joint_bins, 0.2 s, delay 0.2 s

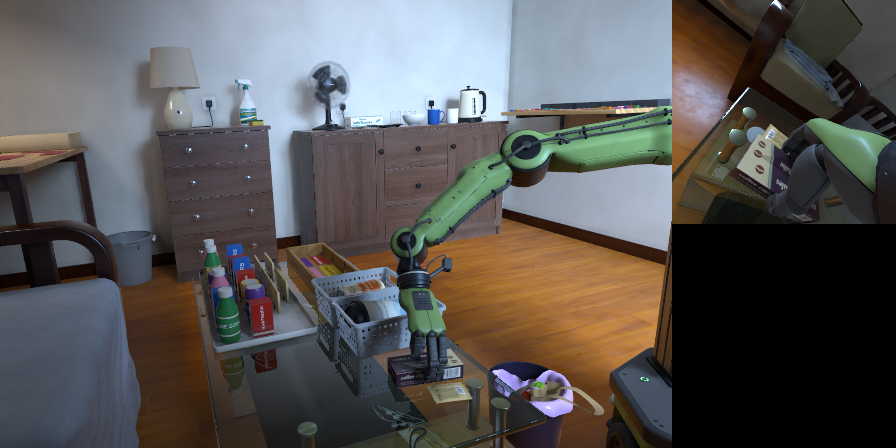R joints -55 85 45 53 66, 248 -692 444, 3 -8 -100, 94 34 0, 53, tips 15 12 124, 24 79 125, 6 79 125, -10 41 64. Torso joints 299. Base. Camera 1012 -680 903, -95 -21 -24, -21 98 -4

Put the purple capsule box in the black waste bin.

128 130 119 154 128 99 128 128 128 128 128 128 128 128 128 128 128 127 128 128 128 128
